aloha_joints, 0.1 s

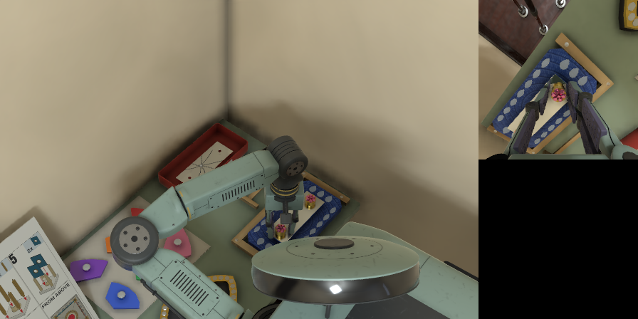R joints -7 106 74 121 68 95 116, 436 -324 53, 0 0 -100, 80 59 0, 35. Torso joints 532. Base. Camera -103 618 1559, 37 -53 -76, -81 -58 1
[-0.123, 1.842, 1.296, 2.120, 1.194, 1.654, 2.025, 0.29, 0.532, 0.000, 0.000, 0.000]

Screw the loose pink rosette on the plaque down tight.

[-0.140, 1.903, 1.328, 2.118, 1.160, 1.596, 1.574, 0.29, 0.532, 0.000, 0.000, 0.000]
